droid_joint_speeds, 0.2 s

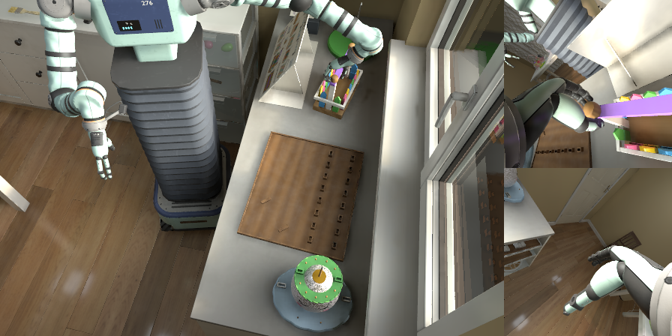R joints 33 14 -25 115 57 -133 86, 456 -100 365, 0 0 -100, 100 0 0, 81, tips 13 -10 103, 18 89 104, 3 90 105. L joints -32 62 23 51 143 -125 -102, 22 653 207, -1 0 -100, -8 100 0, 36, tips 13 -15 105, 18 -63 105, 3 -63 105. Torso joints 439. Base. Camera 1137 318 1405, -52 0 -85, 5 100 -3

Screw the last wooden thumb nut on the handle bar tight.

[0.00, 0.00, 0.00, 0.00, 0.00, 0.00, 0.00, 0.00, 0.000, 0.000, 0.000, 0.000, 0.000, 0.000, 0.000, 0.000, 0.000, -0.52, -0.29, 0.47, 0.34, 0.03, 1.11, 0.85, 0.55, 0.000, 0.000, 0.000, 0.000, 0.000, 0.000, 0.000, 0.000, 0.000, 0.000, 0.000, 0.000, 0.00]
